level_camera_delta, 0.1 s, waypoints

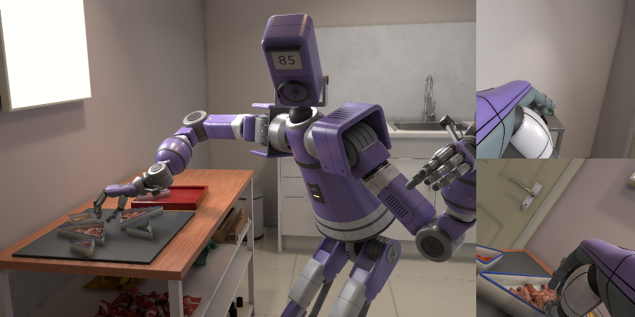R -444 474 1469, -49 87 -10, -85 -50 -18, 16, tips 15 32 124, 21 62 125, 4 63 126, -13 63 121. L 339 227 883, -83 54 -14, 11 41 91, 96, tips 15 12 123, 21 -106 124, 4 -106 125, -13 -107 122. Base. Camera 550, -1 20 98, 100 3 0

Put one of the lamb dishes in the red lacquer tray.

R499501497499498500501t500500500i500500500m500500500r500499500 L500500500 B500500500
